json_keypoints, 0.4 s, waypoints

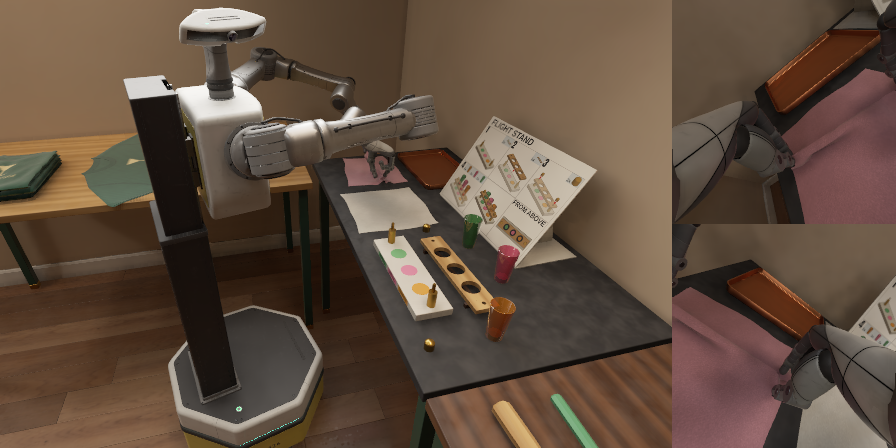R 594 67 32, 0 0 -100, 96 -29 0, 9, tips 15 32 134, 17 68 135, 6 47 81, -11 43 72. L 657 259 45, 0 0 -100, -96 28 0, 0, tips 17 -40 135, 19 -50 134, 7 -48 68, -11 -47 60. Base. Camera -162 -1050 670, 39 75 -54, 89 -46 0
{"right": {"points": [593.9, 67.6, 152.1, 579.5, 71.5, 32.1, 607.6, 62.9, 32.1], "thumb": [15.5, 32.1, 134.4], "index": [16.8, 68.1, 135.0], "middle": [6.3, 47.2, 80.6], "ring": [-10.6, 43.3, 71.5]}, "left": {"points": [656.5, 259.3, 165.2, 646.9, 262.0, 45.2, 666.1, 256.5, 45.2], "thumb": [16.8, -40.4, 134.9], "index": [19.0, -50.5, 134.1], "middle": [7.4, -48.2, 67.6], "ring": [-10.7, -47.0, 60.2]}, "base": [0.0, 0.0, 0.000]}

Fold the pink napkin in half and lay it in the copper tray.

{"right": {"points": [589.0, 69.2, 141.6, 573.3, 74.4, 21.4, 606.3, 64.0, 21.7], "thumb": [14.8, 28.6, 134.4], "index": [16.2, 72.6, 135.5], "middle": [6.2, 47.0, 80.5], "ring": [-10.6, 43.3, 70.9]}, "left": {"thumb": [23.7, -88.0, 107.8], "index": [28.0, -10.1, 104.9], "middle": [7.3, -48.2, 68.0], "ring": [-10.7, -46.4, 60.3]}}
